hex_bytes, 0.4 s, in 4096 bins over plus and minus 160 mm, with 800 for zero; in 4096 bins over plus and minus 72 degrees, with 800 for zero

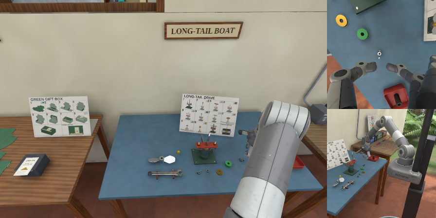R 522 813 599, -4 100 9, 40 -6 91, 22, tips 0 -24 158, 30 125 157, 0 21 160, -30 122 159. Base. Camera 927, 0 63 78, 100 0 0

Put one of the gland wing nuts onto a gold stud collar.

7C67CEA9F80181283FDAD800800800800800800800800800800800800800800800
